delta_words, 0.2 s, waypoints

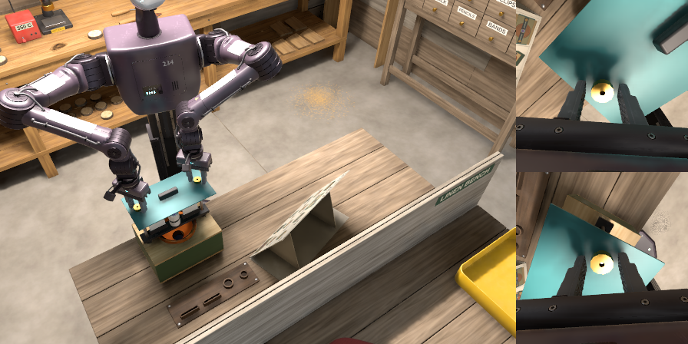R -414 1176 947, 1 100 0, -92 1 40, 40. L -224 1175 1069, 0 100 0, -97 0 23, 40. Base. Camera 2231, -1 73 68, 100 1 0

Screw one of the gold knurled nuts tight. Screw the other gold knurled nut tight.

R right 0 ccw 26 L down 1 away 1 ccw 26 B500500500
